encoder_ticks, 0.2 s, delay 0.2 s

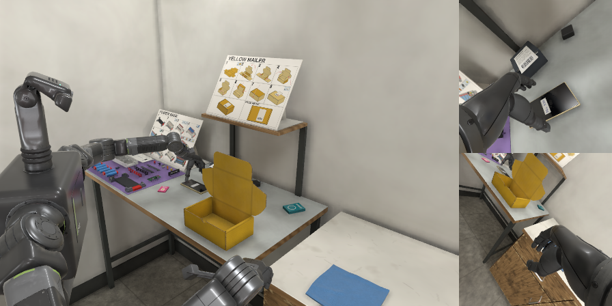R joints 42 67 -29 103 104 -63 -37, 462 -286 142, 13 20 -97, 52 82 24, 30, tips 15 25 124, 21 69 126, 4 69 126, -12 69 121, -27 72 109. L joints 46 75 -42 79 58 -58 36, 503 604 66, 1 1 -100, -86 -52 -2, 95, tips 15 9 124, 21 -101 126, 4 -102 125, -13 -103 121, -28 -102 104. Torso joints 293. Base. Camera 251 -868 720, 26 90 -34, 96 -28 0
2522,2815,1717,3225,3233,1332,1632,30,15,25,124,21,69,126,4,69,126,-12,69,121,-27,72,109,2573,2899,1570,2943,2704,1384,2458,95,15,9,124,21,-101,126,4,-102,125,-13,-103,121,-28,-102,104,293,0,0,2048

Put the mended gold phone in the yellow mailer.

2522,2815,1717,3224,3233,1333,1631,29,15,24,124,21,69,126,4,68,126,-12,69,122,-27,72,109,2534,2873,1558,2902,2693,1448,2452,96,15,9,124,21,-102,126,4,-102,125,-13,-103,121,-28,-102,103,293,0,0,2048
